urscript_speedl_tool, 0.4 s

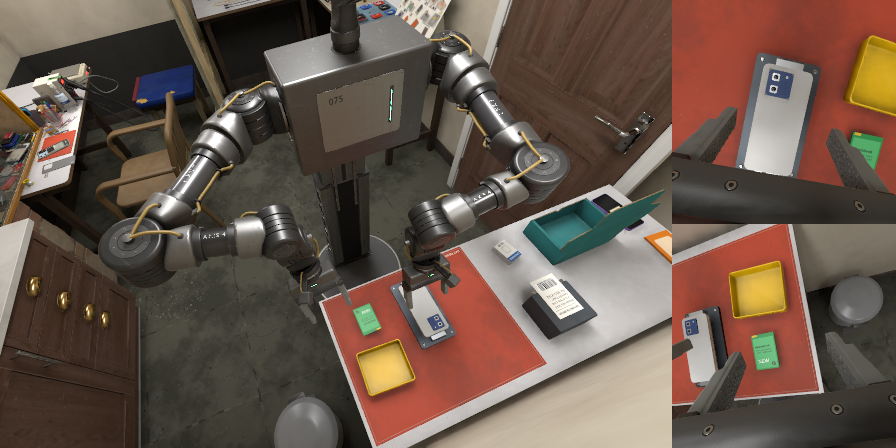R -82 736 272, 29 89 -34, -91 15 -38, 85. L 172 819 328, 12 95 -30, -93 0 -36, 95. Base. Camera 940, -7 81 58, 100 9 0

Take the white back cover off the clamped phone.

speedl(in_tool([-0.054, -0.059, 0.119, -0.20, -0.12, -0.31]), a=5) # right
rq_move(58) # right
speedl(in_tool([0.000, 0.001, 0.000, 0.00, 0.00, 0.00]), a=5) # left
rq_move(35) # left
set_base([0.000, 0.000, 0.000])
